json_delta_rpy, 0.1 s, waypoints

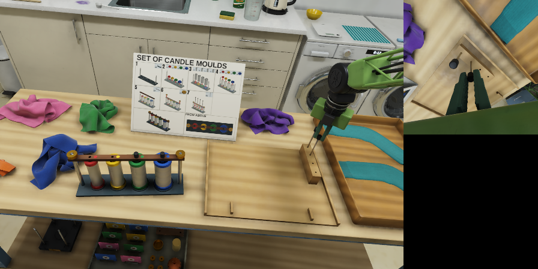R 879 -267 133, 0 1 -100, -88 -47 0, 12. Base. Camera 473 441 760, 63 -37 -68, -45 -89 8

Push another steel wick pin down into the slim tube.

{"arm": {"position": {"x": 0.1, "y": 0.0, "z": 20.5}, "rotation": {"roll": 0.0, "pitch": 0.0, "yaw": -0.5}, "grip": 0.00}, "base": {"forward": -0.1, "left": -0.1, "turn_left": 0.0}}
